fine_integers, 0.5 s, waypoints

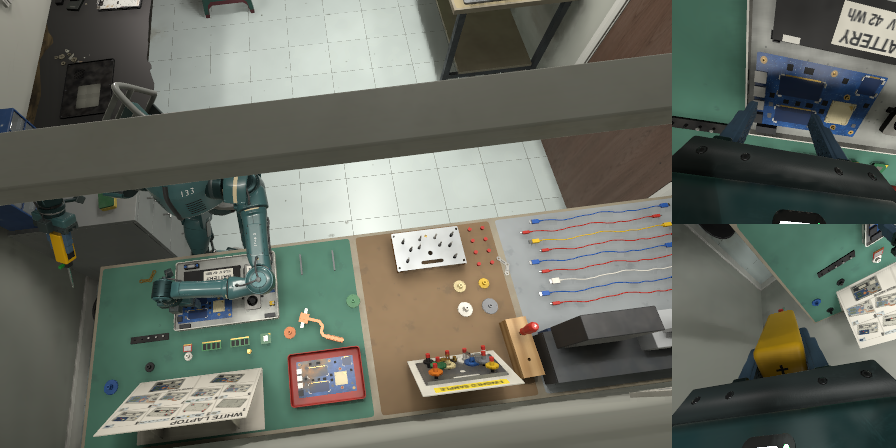R 336 -289 350, 58 -8 -81, 14 99 0, 42. L 413 27 67, 0 0 -100, -21 98 0, 72. Base. Camera 659 643 1529, -39 -9 -92, -14 99 -3
33576,-28855,35037,1800,25134,-552,4183,41332,2657,6736,-3281,31212,-38,7157,0,0,0

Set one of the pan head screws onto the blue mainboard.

33596,-28875,35122,1797,25122,-546,3197,51804,-4465,5421,-152,31361,99,1407,-1,1,0
